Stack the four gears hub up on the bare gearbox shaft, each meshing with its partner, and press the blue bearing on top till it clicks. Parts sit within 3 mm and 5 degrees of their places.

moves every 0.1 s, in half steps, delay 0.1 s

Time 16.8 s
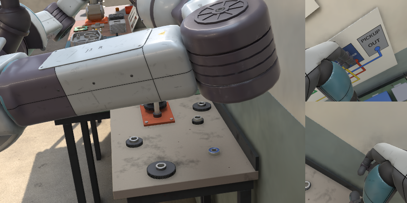C523 R524594502502600503599498513023t524527634i525587634m508554591e522544382 L510560623500600500401500483119t521513652i530370654m506370654e401580640

R495558564t500498499i499503501
R495558557503500498500
R496552551i500502500
R495546542
R496538534502502499500
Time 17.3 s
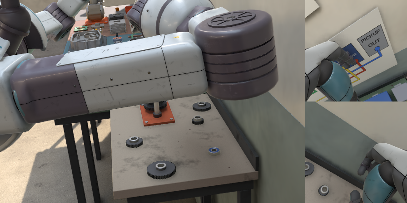C523 R523609517503600505599496512025t524526633i525590635m508554593e527552400 L510560623500600500401500483119t521513652i530370654m506370654e401580640

R497530524
R498520516502500499500
R500512510
hold
hold
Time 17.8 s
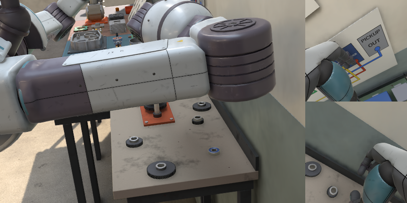C523 R522615522504600506599496511026t524526633i525590635m508554593e529556407 L510560623500600500401500483119t521513652i530370654m506370654e401580640

hold
R499510503
R501526509
R502548521
R503564529
R501574531
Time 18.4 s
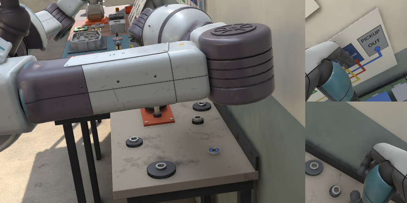C523 R522620524504600506599496511026t524526633i525590635m508554593e529559409 L510560622500600500401500483119t521513652i530370654m506370654e401580640

R502576528
R501560519
R501538509
R499518503
hold
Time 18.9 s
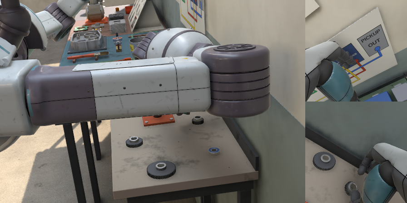C523 R523636530504600505599496511026t524526633i525590635m508554593e530568416 L510560623500600500401500483119t521513652i530370654m506370654e401580640

hold
hold
Rt500501500i500498500
R502504499
R502508499i500499500
R502512499t500502500i500498500
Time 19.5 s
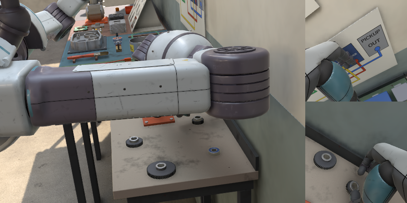C523 R523637530504600506599496511024t524527633i525589635m508554593e530569416 L510560623500600500401500483119t521513652i530370654m506370654e401580640

R502512499t500501500i500500501
R499512498i500500501
R499512498i500501500
R500512500
R500512500
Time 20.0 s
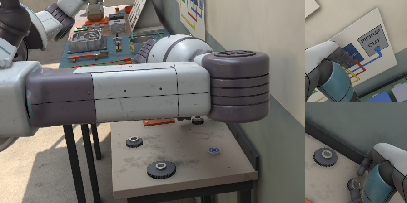C523 R523641530504600506599496511023t524528633i525588635m508554593e530571415 L510560623500600500401500483119t521513652i530370654m506370654e401580640

R500512500
R500512500
R500512500
R500512500
R500512500
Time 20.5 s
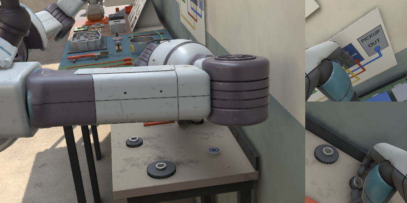C523 R523644530504600506599496511023t524528633i525589635m508554593e530573416 L510560623500600500401500483119t521513652i530370654m506370654e401580640

R500500500
hold
Rt500499501
R500500500
hold
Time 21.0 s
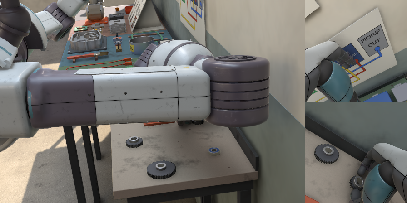C523 R523644530504600506599496511023t524528633i525589635m508554593e530573416 L510560623500600500401500483119t521513652i530370654m506370654e401580640

hold
R500502500t500502500i500497500
Rt500505500i500495500
R500504500
Ri500495500
Ri500495500
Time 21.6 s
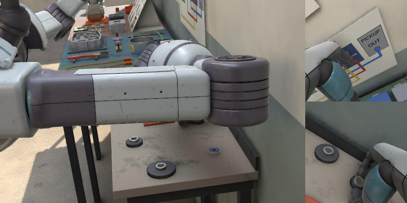C523 R523644530504600506599496511017t524532633i525584635m508554593e530573416 L510560623500600500401500483119t521513652i530370654m506370654e401580640

Ri500495500
Rt501500500i500498499
Rt501506498i501493497m500500497
Rt501512496i502489494m500499496
Rt501513495i502487494
Rt501514495i502485494m500500496
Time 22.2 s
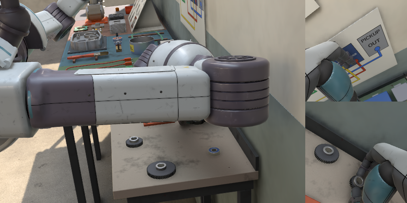C523 R523644530504600506599496511013t524533632i526581635m508554590e530573416 L510560623500600500401500483119t521513652i530370654m506370654e401580640

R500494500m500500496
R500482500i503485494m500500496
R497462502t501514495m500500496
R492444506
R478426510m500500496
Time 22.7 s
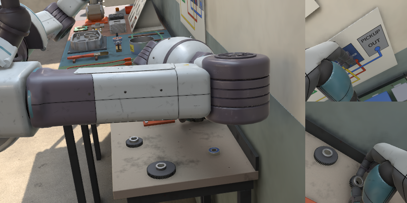C523 R523640530504600506599496511012t524534633i526580635m508554585e530571415 L510560623500600500401500483119t521513652i530370654m506370654e401580640

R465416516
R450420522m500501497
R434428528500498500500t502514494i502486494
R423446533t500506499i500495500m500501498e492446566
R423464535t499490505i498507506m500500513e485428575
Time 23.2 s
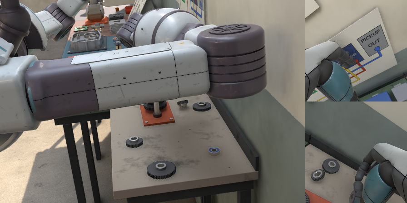C523 R510619535504600506599495512000t526548628i529565629m508555580e529557427 L510560623500600500401500483119t521513652i530370654m506370654e401580640

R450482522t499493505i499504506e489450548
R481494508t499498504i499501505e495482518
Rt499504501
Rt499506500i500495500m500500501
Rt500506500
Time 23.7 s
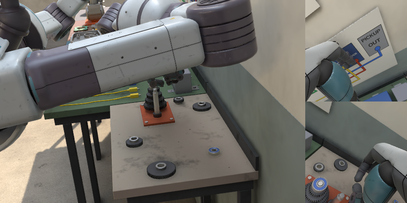C523 R501615539504600506599495512000t524544633i527568636m508555593e527550433 L510560623500600500401500483119t521513652i530370654m506370654e401580640

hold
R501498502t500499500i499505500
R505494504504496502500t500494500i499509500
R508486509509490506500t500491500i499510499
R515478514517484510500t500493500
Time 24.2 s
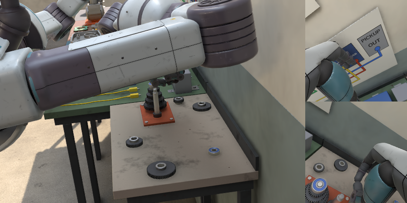C523 R502615540503600508599496514000t524545633i527572636m508555593e528551430 L510560623500600500401500483119t521513652i530370654m506370654e401580640

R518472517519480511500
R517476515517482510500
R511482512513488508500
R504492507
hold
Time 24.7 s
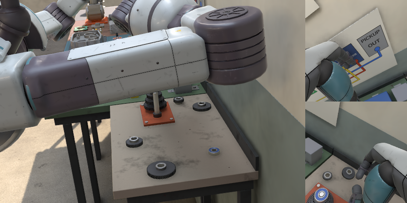C523 R505609544493598519596502527005t524539633i527576635m508555593e529554421 L510560622500600500401500483119t521513652i530370654m506370654e401580640

hold
hold
Ri499501501
Rt501494507i498508509
Rt501482517i496526519
Rt500462520i495543517
